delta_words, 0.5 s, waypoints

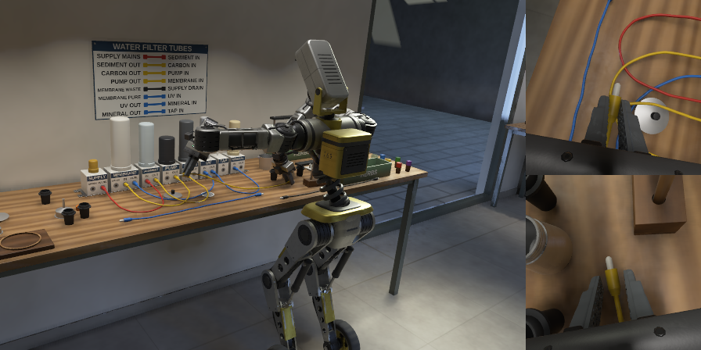R 178 712 2104, 39 87 31, 62 0 -78, 26. L -268 589 1762, -39 87 -32, -63 1 78, 13. Base. Camera 727, 2 31 95, 100 -7 0

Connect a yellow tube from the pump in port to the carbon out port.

R left 2 up 10 ccw 1 close 26 L left 1 away 2 tipaway 0 close 13 B500500500
